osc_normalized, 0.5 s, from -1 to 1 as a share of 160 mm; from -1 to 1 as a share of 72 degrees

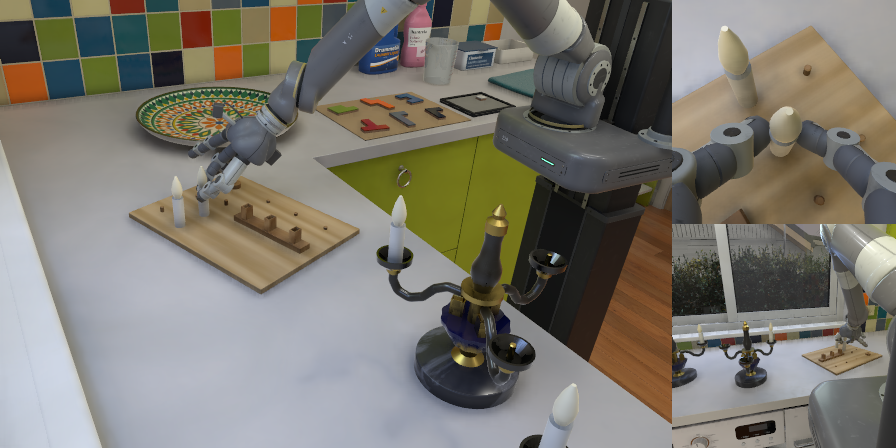R 764 -204 73, 68 -15 -72, -21 -98 0, 16, tips 0 -21 175, 30 116 164, 0 18 177, -30 117 164. Camera 1015 836 609, -40 -76 -50, -90 44 5

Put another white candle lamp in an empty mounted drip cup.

[-0.008, 0.009, 0.294, 0.000, -0.001, 0.003, 0.99, 0.000, 0.000, 0.000, 0.000, -0.059, 0.037, 0.000, 0.000, 0.000, 0.000, -0.064, 0.040]
